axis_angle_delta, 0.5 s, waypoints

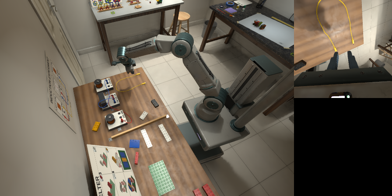R 466 -426 174, -24 -28 -93, -7 -95 31, 26. Base. Camera 597 372 957, -17 -55 -82, -96 29 0

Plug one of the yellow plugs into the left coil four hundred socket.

position: -5.7 0.9 -2.7; rotation: 0.29 0.92 0.25 23.0
base: 0.0 0.0 0.0
